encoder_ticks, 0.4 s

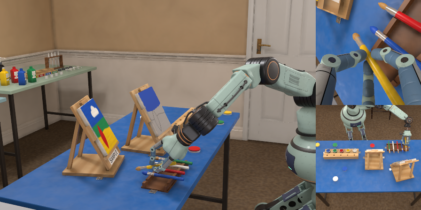R joints -47 55 54 -59 57 -88, 589 439 77, 65 -21 -73, -70 18 -69, 9, tips 0 -12 146, 12 7 146, -11 6 146. Torso joints 177. Base. Camera 427 1634 608, 12 -96 -25, -99 -12 -1
1508,2675,2663,1380,2699,1047,9,0,-12,146,12,7,146,-11,6,146,177,0,0,2048

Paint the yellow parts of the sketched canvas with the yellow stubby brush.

1570,2579,2732,1514,2780,928,0,0,-8,144,0,2,140,1,3,140,177,0,0,2048
